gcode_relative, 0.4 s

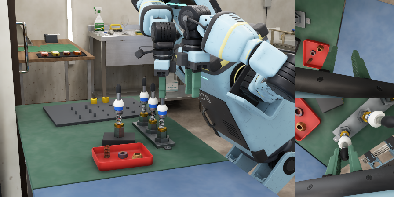R 351 93 181, 0 0 -100, -46 -89 0, 17. L 352 322 242, 0 1 -100, 1 100 1, 32. Base. Camera 882 1385 531, -34 -91 -25, -94 35 1

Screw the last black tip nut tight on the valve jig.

T1 G91 G1 X-0.9 Y0.4 Z0.4 A0.1 B0.2 C-34.2 S0.0
